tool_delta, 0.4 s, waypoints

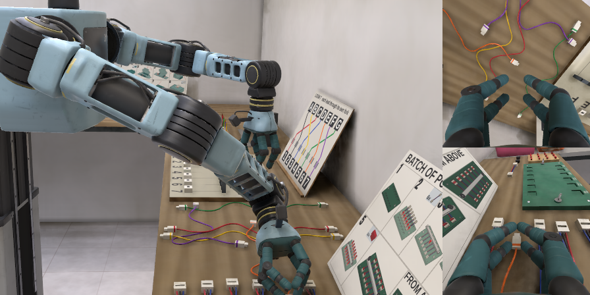R 139 463 846, 17 53 -83, -99 7 -15, 0, tips 19 -6 130, 19 8 131, -19 15 131, -19 -14 131. L 106 342 1262, 0 100 0, -52 0 85, 23, tips 18 19 131, 19 -20 131, -19 -20 131, -19 20 131. Base. Camera 509, 1 24 97, 100 -3 0

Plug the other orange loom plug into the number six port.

R535502471507462529504t500497500i500502500m500493499r500507499 L508489508490495542501t500500500i500500500m500499500r500501500
